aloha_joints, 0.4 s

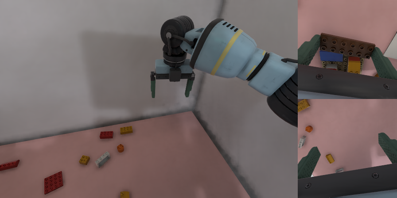R joints 114 15 -78 67 -93 102 -129, 589 -94 316, 0 0 -100, 0 -100 0, 110. L joints 107 87 -114 80 96 -62 -95, 362 647 80, 0 -1 -100, -100 -5 0, 95. Torso joints 449. Base. Camera 174 -3 633, 77 -3 -63, -3 -100 0
[1.864, 1.513, -1.982, 1.398, 1.667, -1.080, -1.660, 0.86, 1.981, 0.263, -1.367, 1.162, -1.622, 1.782, -2.244, 1.00, 0.449, 0.000, 0.000, 0.000]

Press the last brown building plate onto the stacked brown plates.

[1.839, 1.414, -2.076, 0.942, 1.955, -1.070, -1.946, 0.77, 1.979, 0.263, -1.368, 1.160, -1.623, 1.781, -2.245, 1.00, 0.449, 0.000, 0.000, 0.000]
